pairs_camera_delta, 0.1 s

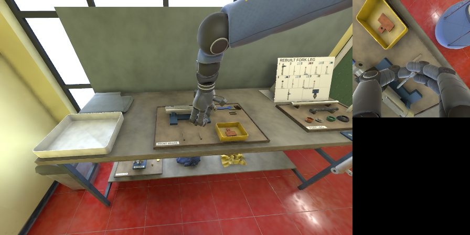R 124 19 577, 8 71 70, -65 57 -50, 0, tips 0 -12 158, 15 -1 156, -15 15 161. Base. Camera 485, 0 -77 -64

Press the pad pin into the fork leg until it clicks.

position x=+36 y=-10 z=+2 rotation rx=+1.5 ry=+4.8 rz=+2.1 thumb thumb_x=+0 thumb_y=+20 thumb_z=-13 index index_x=+0 index_y=-9 index_z=-6 middle middle_x=+0 middle_y=-26 middle_z=-15 | base forward=+0 left=+0 turn_left=+0.0
